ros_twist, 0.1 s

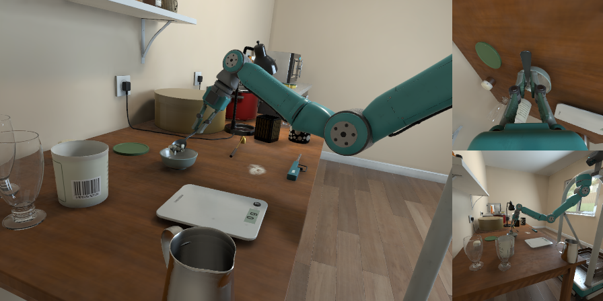R 1052 -201 113, 41 21 -89, -91 4 -41, 9. Camera 656 636 351, 31 -89 -32, -93 -36 9

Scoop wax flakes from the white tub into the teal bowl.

twist: {linear: {x: 0.002, y: 0.011, z: 0.016}, angular: {x: -0.54, y: -1.00, z: 0.67}}
gripper: {position: 0.000}
